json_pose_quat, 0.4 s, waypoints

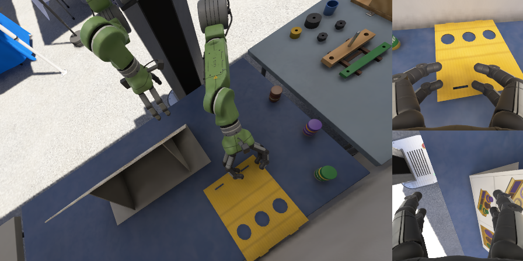R 331 -204 156, 9 6 -99, 98 -21 7, 126, tips 18 -74 147, 18 74 147, -18 74 147, -18 -74 147. L 691 -77 46, 73 -10 -67, -13 -99 0, 53, tips 18 35 135, 18 -34 135, -18 -35 135, -18 35 135. Base. Camera 755 -153 655, -43 0 -90, 49 84 -23
{"right": {"position": [0.331, -0.204, 0.156], "rotation": [0.004, 0.775, 0.630, 0.053], "gripper": 0.126, "thumb": [0.018, -0.074, 0.147], "index": [0.018, 0.074, 0.147], "middle": [-0.018, 0.074, 0.147], "ring": [-0.018, -0.074, 0.147]}, "left": {"position": [0.691, -0.077, 0.046], "rotation": [0.026, 0.912, -0.059, 0.404], "gripper": 0.053, "thumb": [0.018, 0.035, 0.135], "index": [0.018, -0.034, 0.135], "middle": [-0.018, -0.035, 0.135], "ring": [-0.018, 0.035, 0.135]}, "base": [0.000, 0.000, 0.000]}

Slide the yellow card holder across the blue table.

{"right": {"position": [0.330, -0.204, 0.156]}, "left": {"position": [0.691, -0.085, 0.043], "rotation": [0.028, 0.912, -0.059, 0.404], "index": [0.018, -0.035, 0.135], "middle": [-0.018, -0.035, 0.134]}}
